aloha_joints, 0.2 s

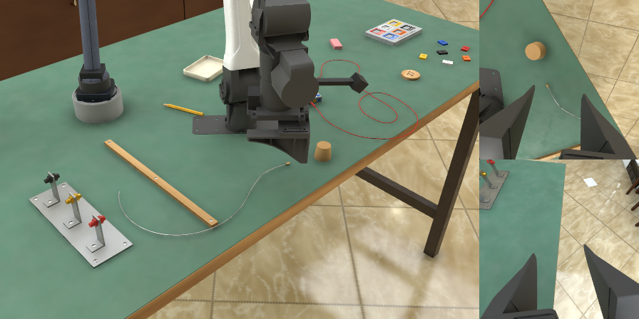R joints -48 -3 131 54 39 72, 322 -355 116, 56 53 -63, 79 -59 20, 75. L joints -15 -16 131 69 94 -109, 231 400 69, -9 5 -99, 99 -8 -9, 74. Camera 991 253 604, -80 4 -60, 4 100 1
[-0.253, -0.282, 2.285, 1.213, 1.646, -1.909, 0.98, -0.841, -0.059, 2.291, 0.948, 0.687, 1.260, 1.00]

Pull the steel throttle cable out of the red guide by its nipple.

[-0.254, -0.304, 2.192, 1.334, 1.646, -1.915, 0.99, -0.841, -0.059, 2.291, 0.948, 0.687, 1.260, 1.00]
